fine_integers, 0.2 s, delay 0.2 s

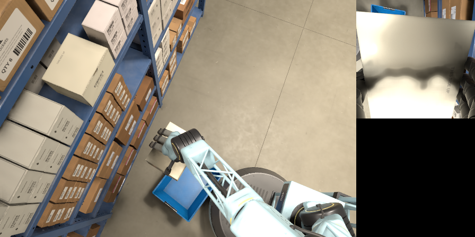R 619 -59 1099, 18 -3 -98, 97 -15 18, 144, tips 0 -83 178, 30 84 179, 0 84 180, -30 84 180. Camera 547 90 2203, 10 -24 -97, -92 -39 1
61890,-5939,109893,22715,19534,1756,14359,0,-8280,17792,3034,8383,17927,0,8409,17971,-3034,8404,17989

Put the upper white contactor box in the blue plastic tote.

59448,-4729,99782,22923,19226,1818,12866,0,-5917,18233,3034,7091,18248,0,7230,18284,-3034,7269,18296
